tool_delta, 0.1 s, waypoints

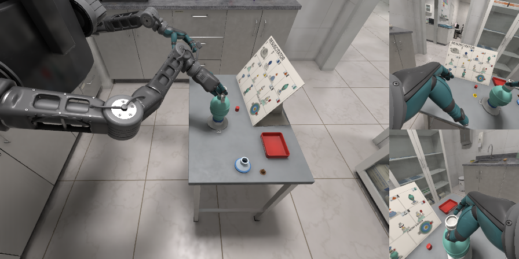R 117 525 647, 58 75 31, 48 -2 -88, 31, tips 15 15 125, 15 79 125, 6 43 73, -10 40 65. L -47 497 898, 34 72 -61, -87 0 -50, 96, tips 15 13 123, 21 -104 125, 4 -106 125, -12 -107 122. Base. Camera 748, 0 78 63, 100 0 0

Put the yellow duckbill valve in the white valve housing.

R500500456500500500501t500500500i500500500m500500501r500500502 L500501500500500499500t500501500i500497499m500500500r500500500 B500500500
